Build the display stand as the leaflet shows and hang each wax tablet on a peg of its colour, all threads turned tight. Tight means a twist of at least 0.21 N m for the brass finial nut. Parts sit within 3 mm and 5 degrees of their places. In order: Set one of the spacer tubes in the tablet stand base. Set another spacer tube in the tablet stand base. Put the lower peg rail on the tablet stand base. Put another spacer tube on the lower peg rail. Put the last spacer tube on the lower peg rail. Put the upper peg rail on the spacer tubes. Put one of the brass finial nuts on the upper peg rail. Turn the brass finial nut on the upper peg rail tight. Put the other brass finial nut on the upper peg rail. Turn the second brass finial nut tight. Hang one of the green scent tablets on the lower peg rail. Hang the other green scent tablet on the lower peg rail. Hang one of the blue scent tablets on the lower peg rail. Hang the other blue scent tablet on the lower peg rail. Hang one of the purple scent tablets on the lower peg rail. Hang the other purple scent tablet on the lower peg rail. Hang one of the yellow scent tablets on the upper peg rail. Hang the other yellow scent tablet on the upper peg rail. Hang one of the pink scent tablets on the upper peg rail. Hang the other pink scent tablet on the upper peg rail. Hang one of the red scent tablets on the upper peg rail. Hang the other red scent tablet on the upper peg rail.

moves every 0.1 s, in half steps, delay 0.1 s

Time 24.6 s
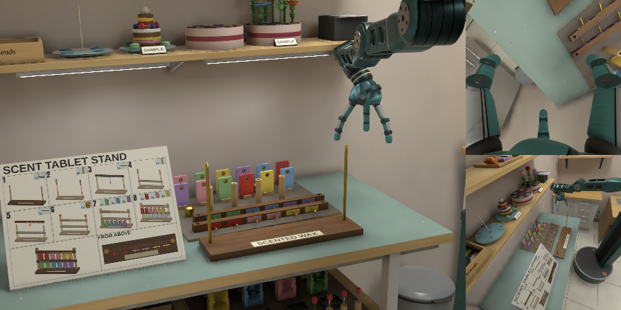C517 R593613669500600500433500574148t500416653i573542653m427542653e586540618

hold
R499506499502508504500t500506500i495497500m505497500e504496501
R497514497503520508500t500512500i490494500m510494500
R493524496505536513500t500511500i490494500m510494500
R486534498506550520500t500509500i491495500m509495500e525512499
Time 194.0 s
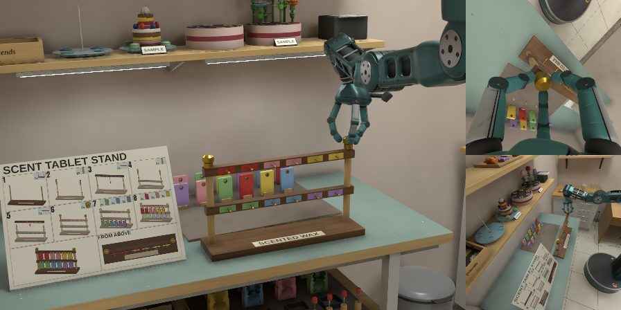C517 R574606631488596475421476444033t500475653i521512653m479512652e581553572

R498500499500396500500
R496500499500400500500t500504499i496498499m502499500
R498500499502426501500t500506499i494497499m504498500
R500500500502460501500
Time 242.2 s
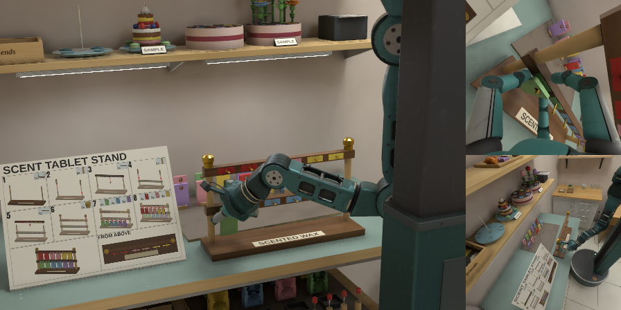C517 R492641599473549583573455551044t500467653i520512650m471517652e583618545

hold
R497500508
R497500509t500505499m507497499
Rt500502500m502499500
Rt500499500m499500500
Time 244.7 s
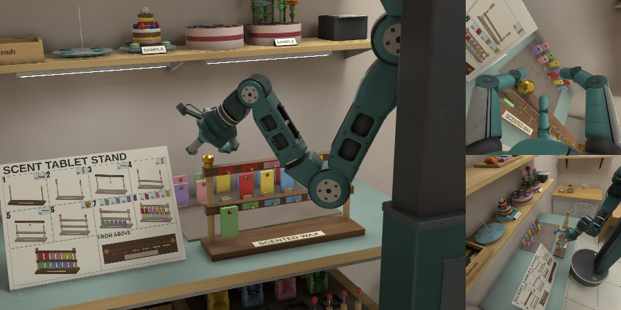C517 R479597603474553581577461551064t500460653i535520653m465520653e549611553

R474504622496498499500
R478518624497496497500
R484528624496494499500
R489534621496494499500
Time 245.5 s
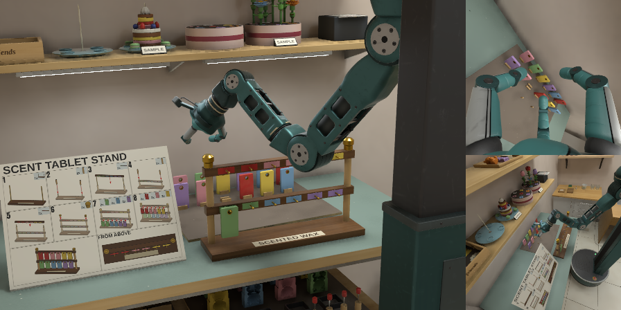C517 R472606657472558576573461556064t500460653i535520653m465520653e542600582

R488536621500494500500
R486532618
R490528602503496499500
R492520584
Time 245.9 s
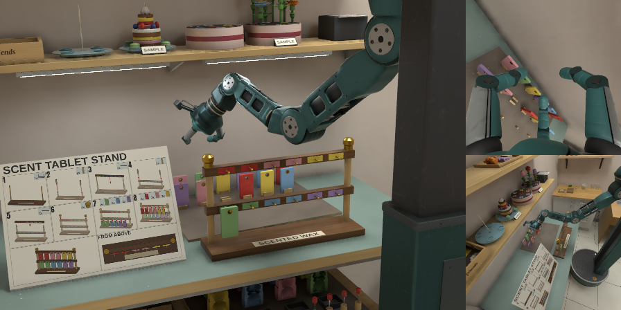C517 R469613683470559575572461558064t500460653i535520653m465520653e539587597

R495516568503498499500
R501510553503498497500
R504508531
R500504511
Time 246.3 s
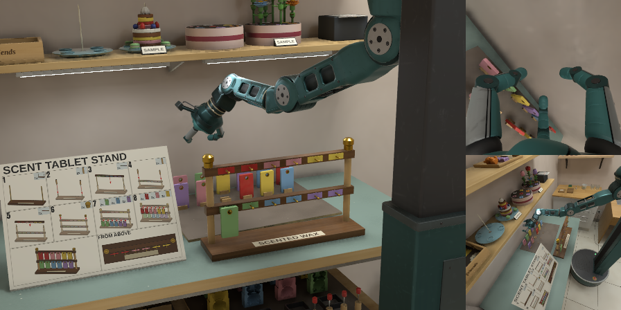C517 R469615698470558576570459558064t500460653i535520653m465520653e536570609

hold
hold
hold
hold
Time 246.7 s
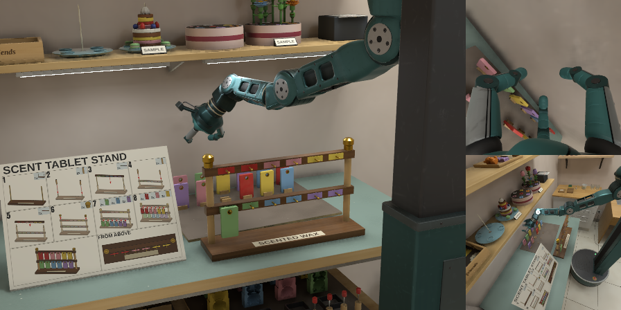C517 R469616698470558576570459559064t500460653i535520653m465520653e536567611

hold
R501500498
hold
hold
hold
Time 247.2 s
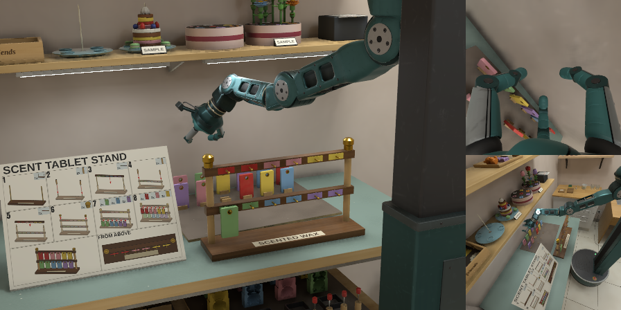C517 R469616698470558576570459559064t500460653i535520653m465520653e536568610

R500502500
R500510500e500510500
R500524500e500524500
R500540500e500536500
R500550500e499538502
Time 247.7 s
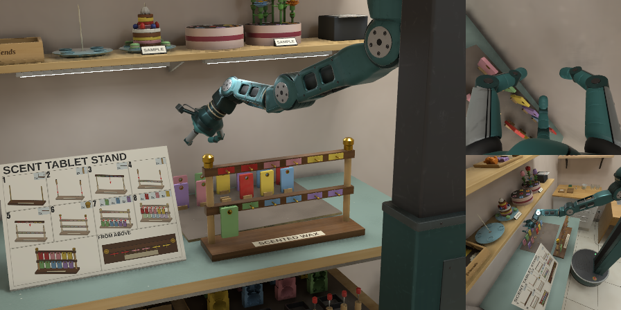C517 R469619698470558576570459559064t500460653i535520653m465520653e536570610

R499550502e499534502
R499542502e499538502
R500540500e500542500
R501540498e500542500
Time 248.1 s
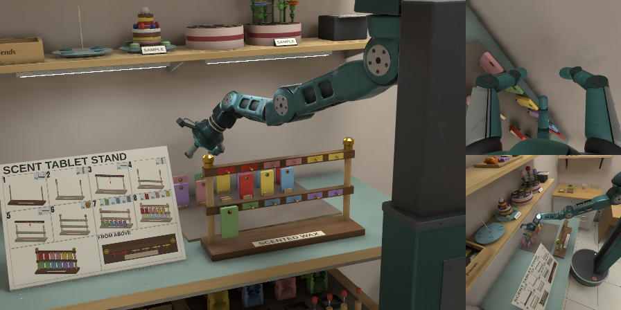C517 R469629698470558576570459559064t500460653i535520653m465520653e536578611

R500538500e500540500
R500538500e500542500
R500534500e501544498
R500524500e501542498
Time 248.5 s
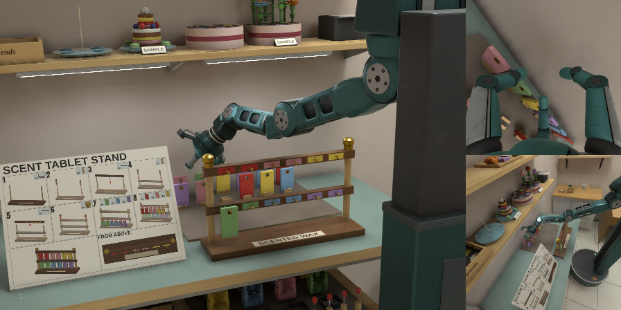C517 R469638698470558576570459559064t500460653i535520653m465520653e536587611

hold
hold
hold
hold
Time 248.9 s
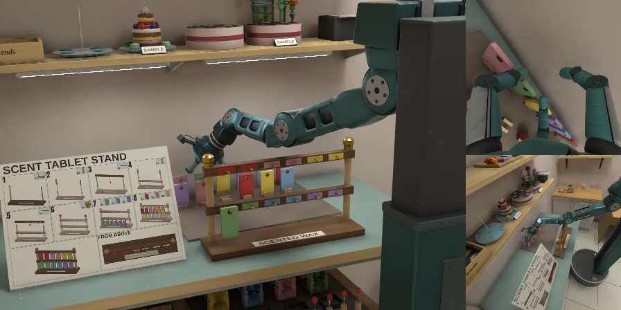C517 R469641698470558576570459559064t500460653i535520653m465520653e536593610

hold
R501504498498500499500
R503504497496500499500
R503502499
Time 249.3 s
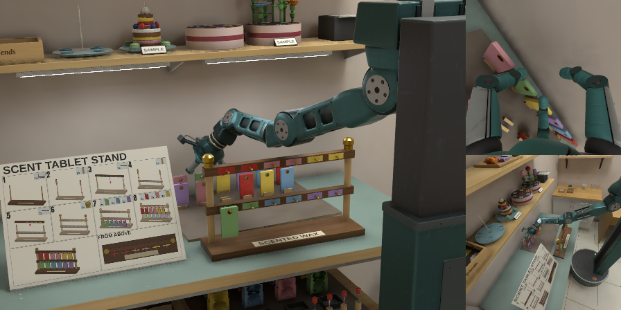C517 R469641698470558575570459559064t500460653i535520653m465520653e536593610

hold
hold
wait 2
R498518499502502501500
R498534499506502502500
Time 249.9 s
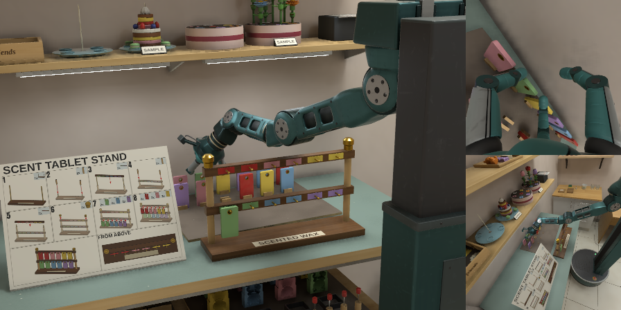C517 R470642698470559575570459559064t500460653i535520653m465520653e536592611

R501538498508500503500
R501532498506500502500t500503500i497498500m503498500
R501520498t500506500i495497500m505497500
R500506500502500501500
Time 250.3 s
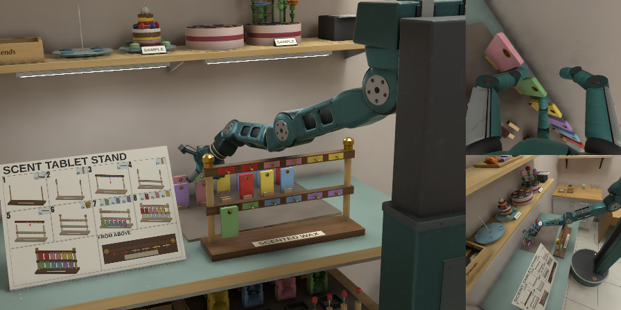C517 R470648698470556578571458557064t500460653i535520653m465520653e536592610

Rt500506500i495497500m505497500
Rt500503499i496498499m504498499
Rt500506498i493496497m508495497
R500496500t500507498i493496497m509495497
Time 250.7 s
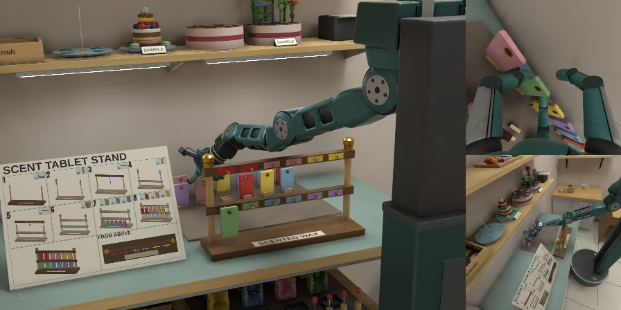C517 R470650698470555578571458557052t500466653i529516653m470517653e535592610

R500484500496500499500t500508498i493496498m510494497
R500472500494500498500
R500466500492500497500i498499500
R500468500492500497500
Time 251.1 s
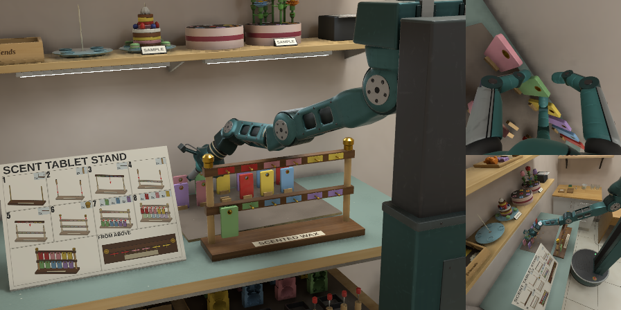C517 R469646698470557577571458557045t500467652i521512650m471517652e536593610

R499478502
R500492500498500499500
hold
hold
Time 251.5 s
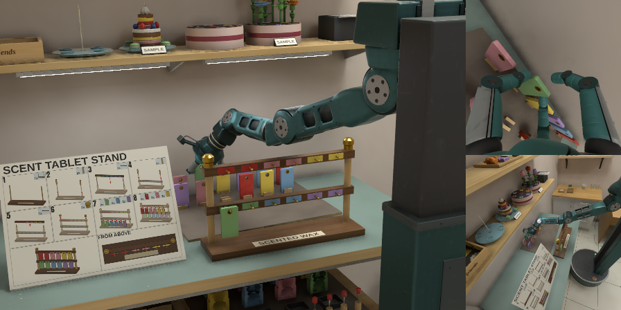C517 R469642697471560575570460559044t500467652i521512650m471517652e535591611

hold
R500490500e500488500
R500474500e500472500
R500460500e500462500
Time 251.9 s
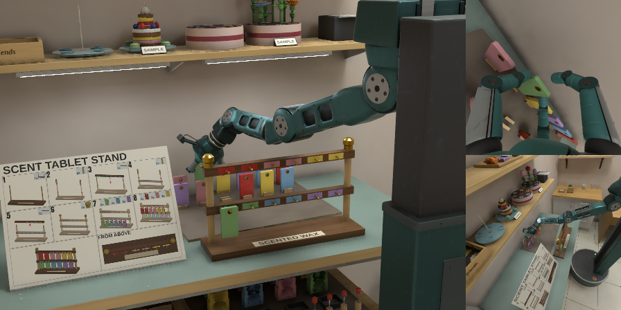C517 R469640698471560575570460559044t500467652i521512650m471517652e535590611

R501458498e501462498
R503466499e500462500
R500482500e501474498
R500494500
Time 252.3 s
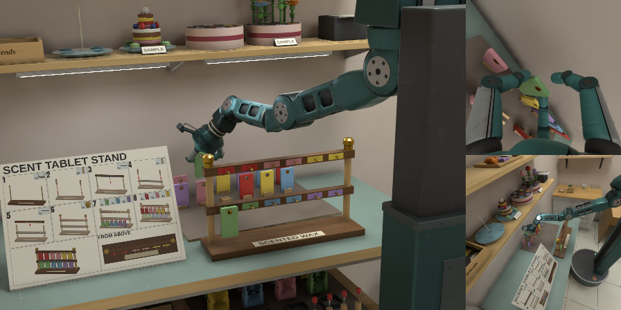C517 R470632697471560575570460559044t500467652i521512650m471517652e535582611

hold
hold
hold
R491484484496508499500
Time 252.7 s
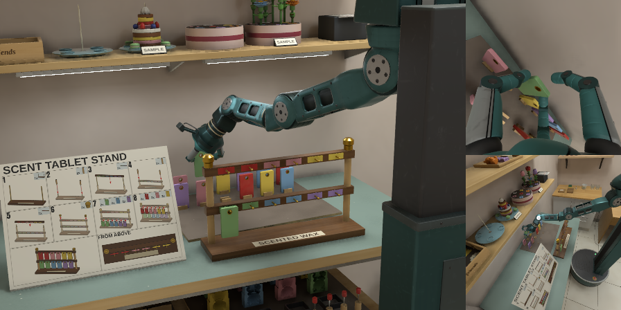C517 R469632697471560575570460559044t500467652i521512650m471517652e536581611

R482470466492516497500
R484458450494524500500
R489452439497530501500
R492446432501534504500
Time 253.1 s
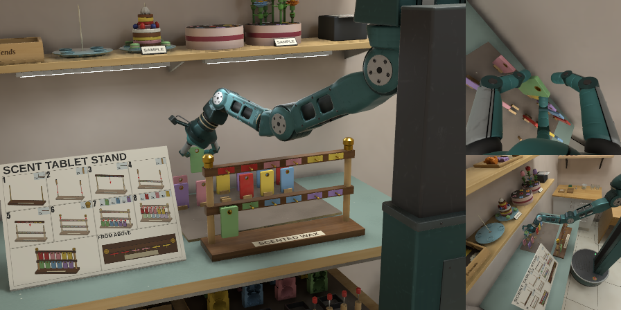C517 R467625689482563575577462551044t500467652i521512650m471517652e533587605

R496438420504536514500
R501434405507538522500
R505434394513536530500
R507434388515530535500
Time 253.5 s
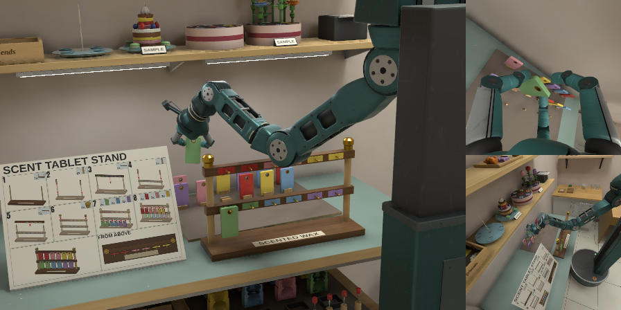C517 R467612671495559581592471527044t500467652i521512650m471517652e530600592

R510438385516524539500
R513440384515518541500
R516444383513512543500
R518446381510508544500
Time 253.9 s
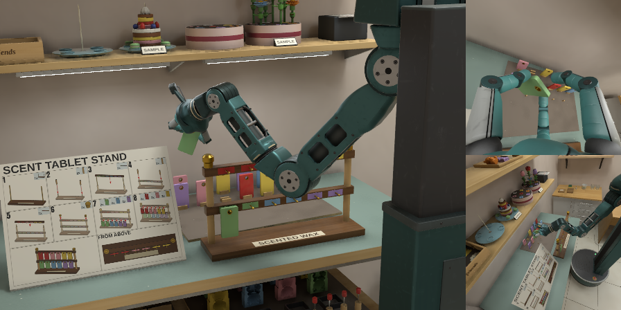C517 R469598645492549587599498510044t500467652i521512650m471517652e533613574

R523452381508506545500
R523458379504502544500
R526468376501496540500
R530480377498492535500
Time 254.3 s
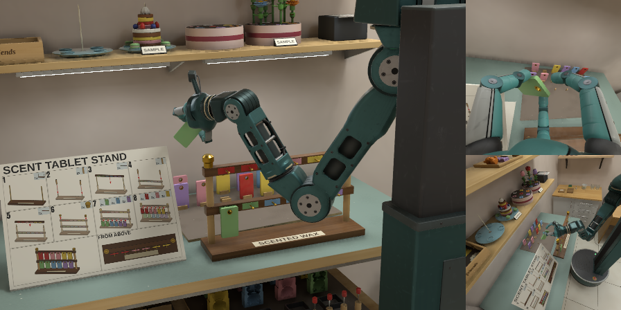C517 R474589622481542589596527507044t500467652i521512650m471517652e540622559

R536504379498486525500
R541528387500482511500
R549560409506478489500
R552588436513476469500
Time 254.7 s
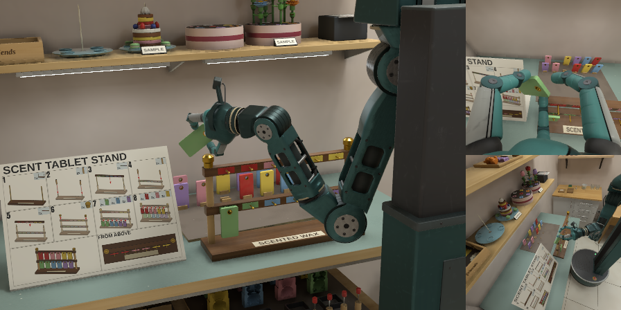C517 R483591593464538585588544518044t500467652i521512650m471517652e556629547

R557606463519478452500
R558612484520478443500
R561614500520478437500
R562612515518480436500
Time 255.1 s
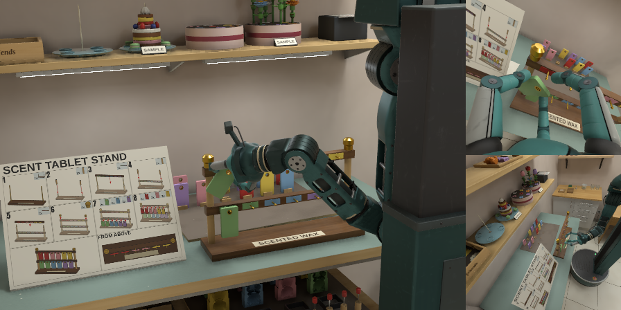C517 R494611586463539584593512535044t500467652i521512650m471517652e582633546

R558606529514482437500
R548596540510484442500
R530568540504486459500
R515540537498490474500
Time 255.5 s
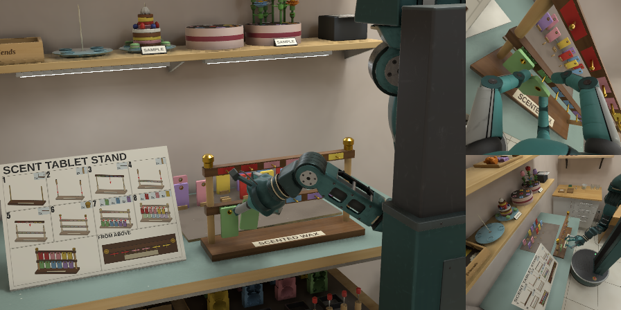C517 R507637593471546584580462547044t500467652i521512650m471517652e597631544

R503518522498496487500
R500504506
hold
hold
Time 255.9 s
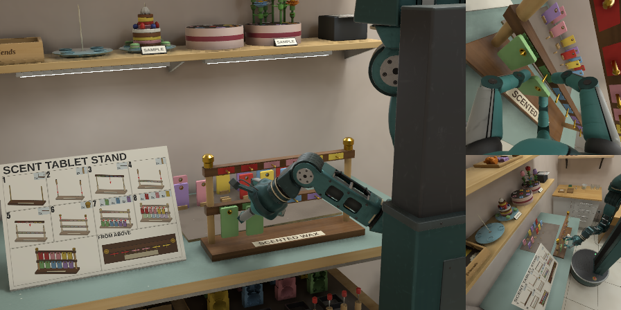C517 R508640597473549583575456550044t500467652i521512650m471517652e595631541

hold
hold
R497504508
R497506514
R495504521
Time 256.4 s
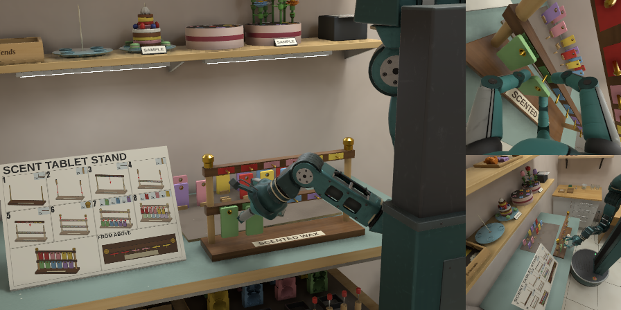C517 R508641598473549583575457550044t500467652i521512650m471517652e595631541

R493502525
R494502523
R496502518
R499502510
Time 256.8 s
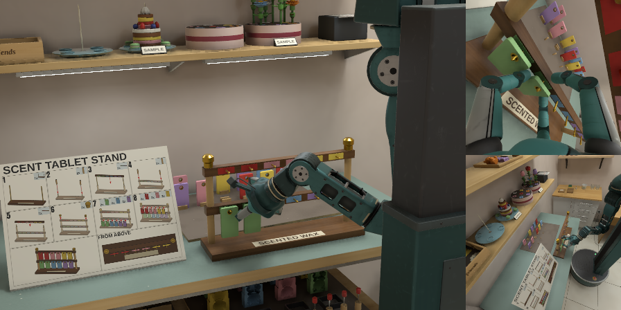C517 R507641603473549583575457550044t500467652i521512650m471517652e592632541

hold
hold
Rt500506498m506496498
Rt500502500m502499500
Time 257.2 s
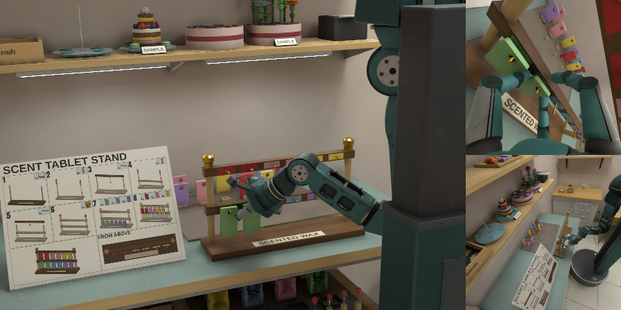C517 R507641604473549583575457550044t500467652i521512650m471517652e592632541

Rt500499500m499500500
Rt500499500i501501500m499501500
Rt500498500i502501500m498501500
Rt500498500i503502500m498501500
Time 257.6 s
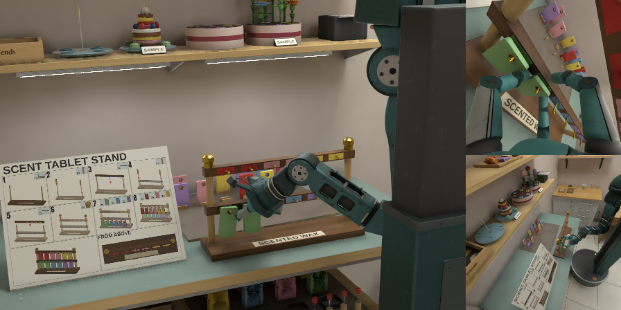C517 R507641604473549583575457550046t500465653i521512650m470517653e592632541

Rt500497500m498501500
Ri502501500
R501498498m500500499
R506488483m501500500
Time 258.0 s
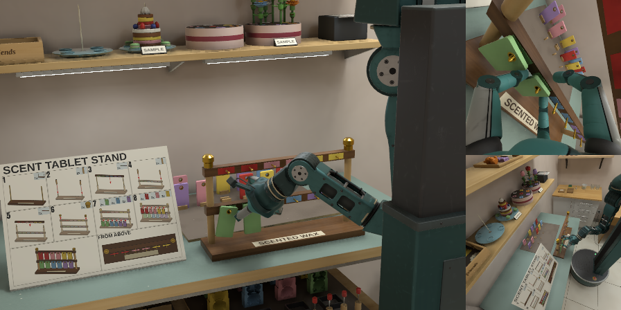C517 R507642604473549583575457550052t500462653i524514650m468519653e592632541

R511476463t500497500i503502501m499501500
R514466448503502499500t500496500i508505502m497502501
R516458442505506498500t500498500i509505502m497502500
R510450446514514503500i508504501
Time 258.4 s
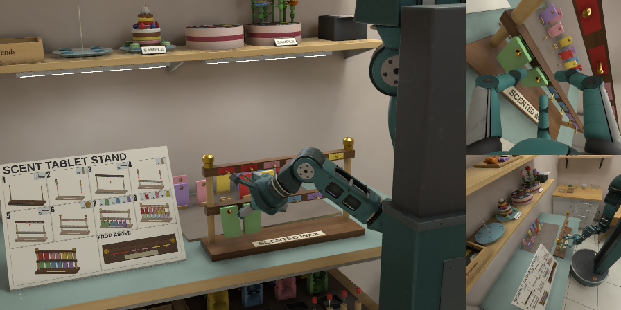C517 R509636595474548584575455549058t500459653i528516651m467519653e594632542

R502438458522522510500t500501500
R495412483524532517500
R494392513522540522500
R489396549517538517500
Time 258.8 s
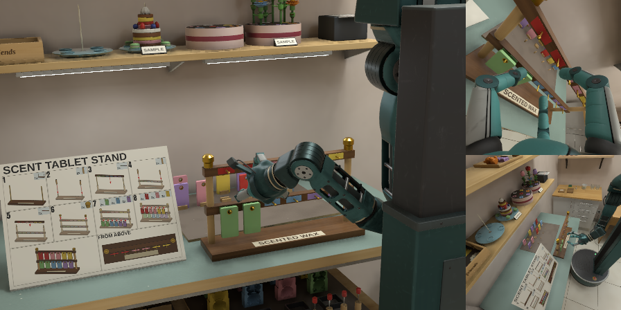C517 R510619589487533594586457527064t500460653i534520652m465520652e587633547

R484410581514534503500
R480430605509530486500i501500501
R476450617503522473500
R470470623497514461500
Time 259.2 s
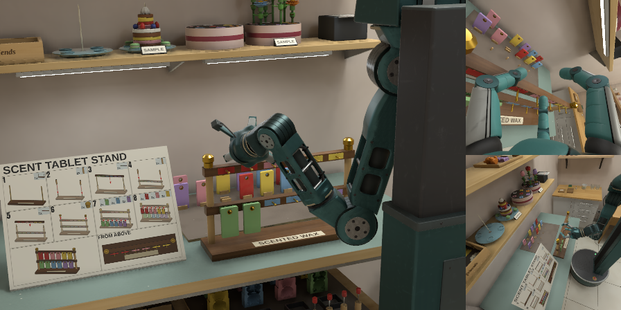C517 R507601607511524596589454501064t500460653i535520652m465520652e561631547

R467488626489508452500
R468504629483502445500
R472516628476496441500
R479528628471492437500
